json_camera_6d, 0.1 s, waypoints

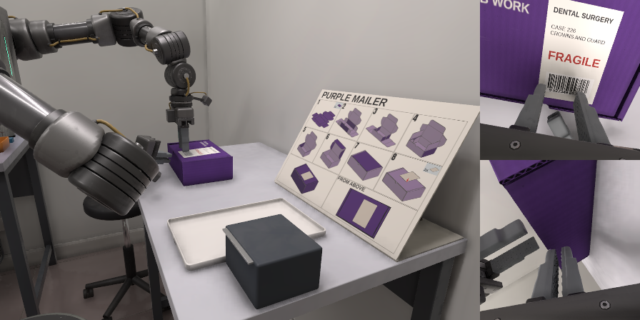R -222 -8 923, 42 0 91, -33 93 15, 6. L -172 -43 941, 0 96 29, 37 27 -89, 36. Base. Camera 330, 0 -96 -29
{"right": {"position": [-0.222, -0.008, 0.923], "rotation": [0.845, 0.358, -0.396, -0.325, 0.934, 0.150], "gripper": 0.006}, "left": {"position": [-0.172, -0.043, 0.941], "rotation": [0.929, -0.109, 0.354, 0.370, 0.271, -0.888], "gripper": 0.036}, "base": [0.000, 0.000, 0.000]}

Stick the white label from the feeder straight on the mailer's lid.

{"right": {"position": [-0.219, -0.012, 0.897], "rotation": [0.847, 0.353, -0.398, -0.319, 0.936, 0.151], "gripper": 0.046}, "left": {"position": [-0.176, -0.072, 0.935], "rotation": [0.927, -0.113, 0.357, 0.375, 0.272, -0.886], "gripper": 0.060}, "base": [-0.001, 0.000, 0.000]}
